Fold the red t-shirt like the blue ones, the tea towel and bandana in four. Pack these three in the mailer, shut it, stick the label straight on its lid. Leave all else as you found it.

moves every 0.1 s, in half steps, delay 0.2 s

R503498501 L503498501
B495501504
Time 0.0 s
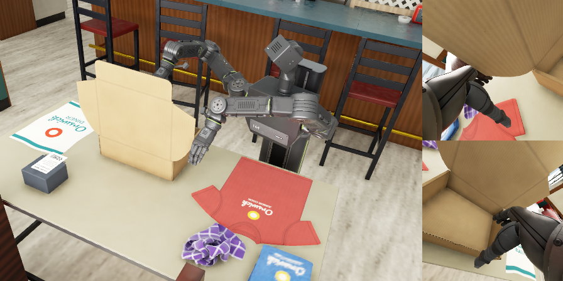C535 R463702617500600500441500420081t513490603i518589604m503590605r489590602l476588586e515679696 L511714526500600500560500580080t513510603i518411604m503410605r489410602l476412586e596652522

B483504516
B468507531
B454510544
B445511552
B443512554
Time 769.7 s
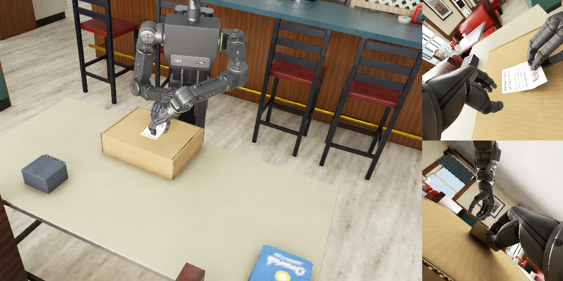C535 R464724595478558421483418445000t512534603i517542605m503542606r490540601l477540592e428737697 L468720570500600505599500511030t512482605i518440605m503440605r490438602l477437592e545670619

R505498502500502500500 L463516532
R503498501 L468520530
R503498501498502501500 L474522524
Re500502491 L484520517
L490516512
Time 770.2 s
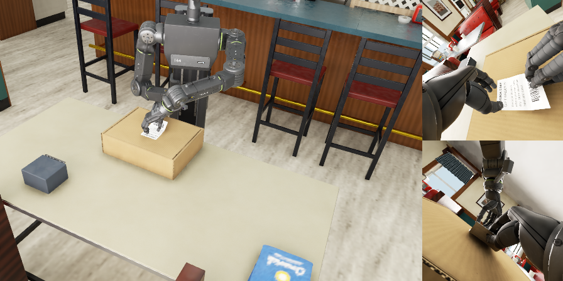C535 R465725595477558422482419445000t511534603i517542605m503542606r490540601l477540592e429737697 L460723576500600505599500511030t512482605i518440605m503440605r490438602l477437592e542670619

hold
L500504504
hold
hold
hold
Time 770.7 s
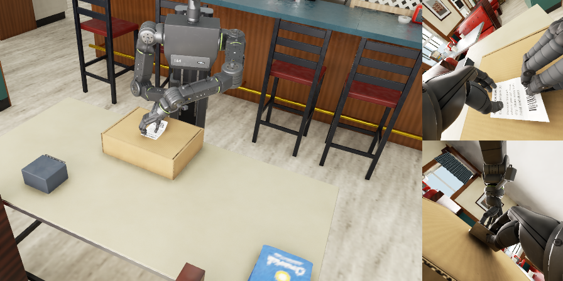C535 R465725595477557422482418445000t511534603i517542605m503542606r490540601l477540592e429738696 L457727578499600505599500511030t512482605i518440605m503440605r490438602l477437592e541672619

hold
L501500502
L501502502
L502506504
L502508504
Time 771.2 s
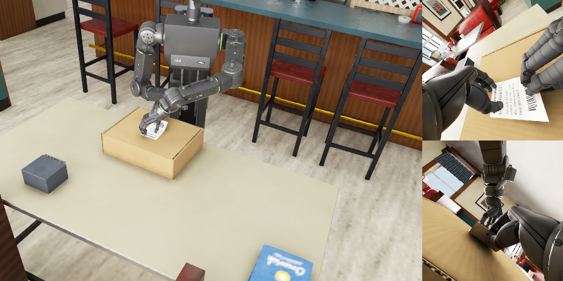C535 R465725595477557421482418445000t511534603i517542605m503542606r490540601l477540592e429738696 L457727578499600505599500511030t512482605i518440605m503440605r490438602l477437592e541672619

L504510503
L504508503
L504508503
hold
L502504504
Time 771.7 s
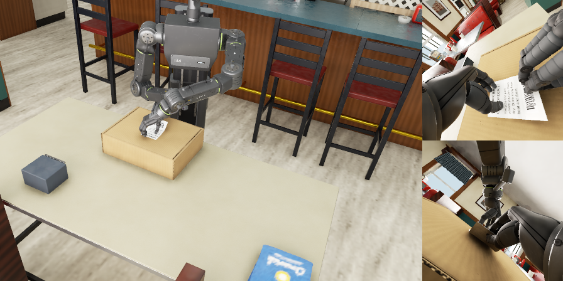C535 R465725595477557421482418445000t511534603i517542605m503542606r490540601l477540592e429738696 L458729578499600505599500511030t512482605i518440605m503440605r490438602l477437592e541673619

Lm500499500
hold
hold
R500496500t501505499i500496498m500498499 Lm500499501
R501492497t501500500i500499500m500499500
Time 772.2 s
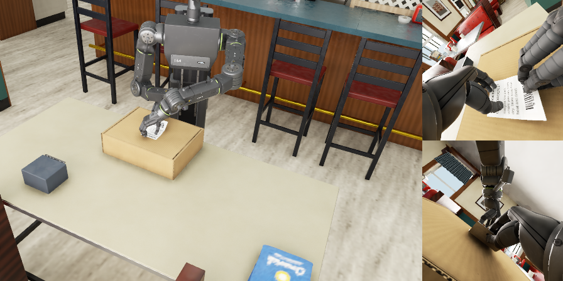C535 R465725595477557421482418445000t512534603i517542605m503542606r490540601l477540592e429738696 L458729578499600505599500511030t512482605i518440605m503440605r490438602l477437592e541674619

R500490496t500499500i500501500m500501500r500501500l500501500 Lt501500500
R500490496t500498500i500502500m500502500r500502500l500502500
R498492496t500498500i500502500m500503500r500503500l500503500
Rt500497500i500503500m500504500r500504500l500504500
R500496504t500491500i500508500m500511499r500508500l500510500
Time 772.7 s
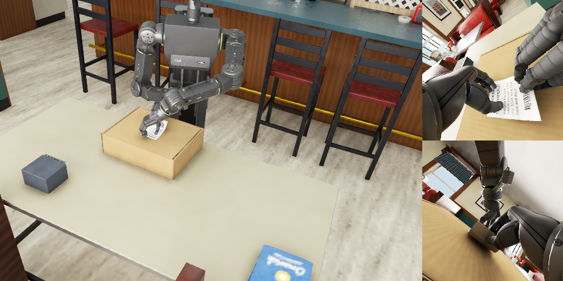C535 R465723594477557421482418445000t512532604i517544605m502544606r490542601l477542592e429738695 L458729578499600505599500511029t513482605i518440605m503440605r490438602l477437592e541674619

R503498510t501489500i500508500r500509501l500514500 Lm501498501
R505498515t501489500i501507500m501507499r500509501l500510500
R506498521t501492500l500506500
R508496525 Lm500498502
R509496531t500501500 Lt499500500
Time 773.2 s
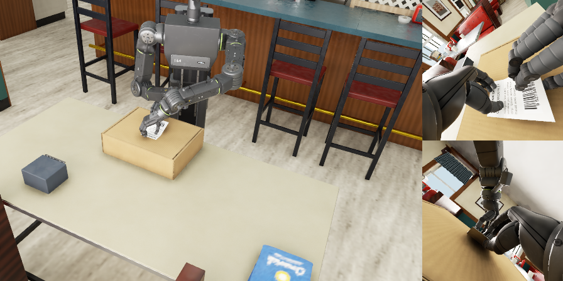C535 R465723595477557421482418445021t513520604i517553605m503554605r490552602l477555592e429738696 L458729578499600505599500511029t513482605i518440605m504440605r490438602l477437592e541674619

R510498533t500506500
R511498535t500507500
R510498533
R510498533 Lm499497501
R510498529
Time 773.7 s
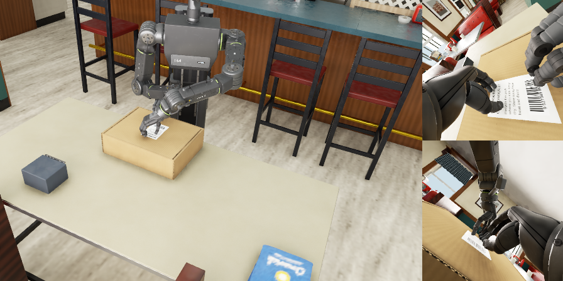C535 R467722601477557421482418445018t513523604i518554605m503554605r490554602l477556592e429737700 L458729578499600505599500511029t512482605i518440605m504440606r490438602l477437592e541674619

R507498523r499500500
hold
hold
R502500504 Lm500497501
hold
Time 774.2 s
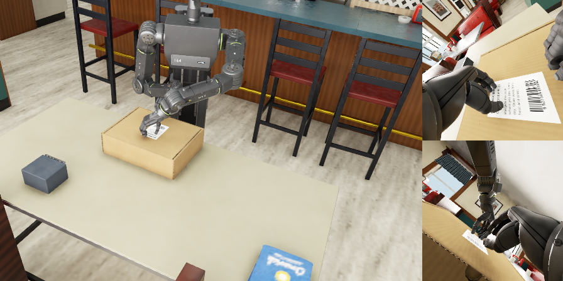C535 R468722606477557421482418445017t513525604i518554605m503554605r489554602l477556592e430737704 L458729579499600505599500511029t512482605i518440605m503440605r490438602l477437592e541674619

Lm500496501
hold
R496498502t499493500i500507500m500507500r500507500l500507500
R489494501t499487500i500513500m500513500r500513500l500512500
R477488498t500483500i500518500m500517500r501513501l499517500
R462480495t500481500i500519500m500518500r501515501l500515499e470494495
R444474492t500481500i500518500m500518500r500517500l500514497e458492492 Lm499496501
R429468489t500481499i500517499m500519500r500518499l500514494e448490491
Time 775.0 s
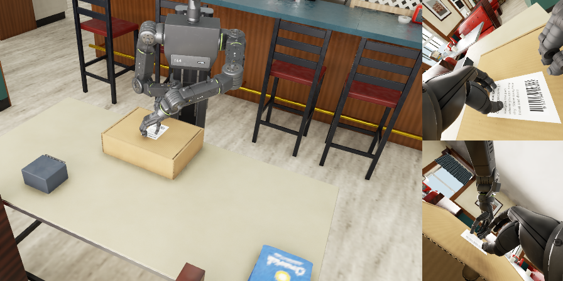C535 R467722606477557421482418445038t512514604i518565605m503565605r489565602l477567592e429737704 L458729579499600505599500511029t512482605i518440605m504439605r490438602l477437592e541674619

R421466486i500512499r500516499e444488491
R419464483502502499500l500507496e440484488
R418464479r500505500l500503498e440482483 L501498502
R418464472504500500500 L501492502
R419464469504500500500 L506486508m500497501
